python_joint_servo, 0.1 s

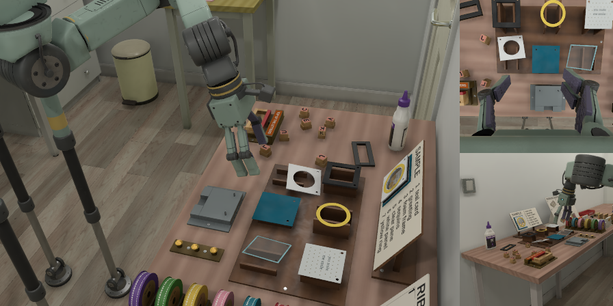R joints -67 102 84 126 93 79 -62, 684 15 820, 32 0 -95, 0 -100 0, 93. Torso joints 561. Base. Camera 906 -689 1391, -29 74 -61, 95 31 -7
arm.servo_j([-1.167, 1.779, 1.459, 2.205, 1.621, 1.380, -1.080])
arm.gripper.move(0.093)
torso.move(0.561)
base.move(0.000, 0.000, 0.000)

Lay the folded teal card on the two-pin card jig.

arm.servo_j([-1.034, 1.751, 1.539, 2.044, 1.587, 1.396, -1.032])
